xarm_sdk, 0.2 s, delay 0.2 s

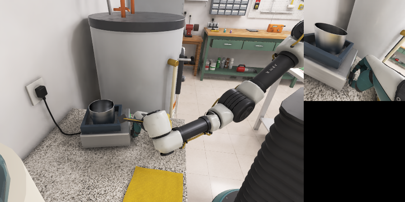R 536 -494 42, 15 -33 -93, -50 -84 22, 12, tips 15 27 124, 15 64 126, 6 45 63, -10 42 56, -22 42 51. Camera 815 -16 532, -52 -67 -53, -80 60 2
arm.set_servo_cartesian([536.0, -493.9, 41.6, 166.7, -16.8, -26.9])
arm.set_gripper_position(107)
arm.move_thumb(14.8, 27.4, 124.2)
arm.move_index(15.2, 64.3, 125.8)
arm.move_middle(6.3, 44.6, 62.8)
arm.move_ring(-10.4, 42.1, 56.2)
arm.move_little(-21.9, 41.6, 51.3)

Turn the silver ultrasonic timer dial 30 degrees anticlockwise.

arm.set_servo_cartesian([535.9, -494.2, 41.2, 166.7, -16.8, -26.9])
arm.set_gripper_position(201)
arm.move_thumb(14.7, 20.5, 124.0)
arm.move_index(15.2, 72.4, 125.6)
arm.move_middle(6.2, 44.5, 70.5)
arm.move_ring(-10.3, 40.4, 64.9)
arm.move_little(-22.2, 40.6, 55.0)
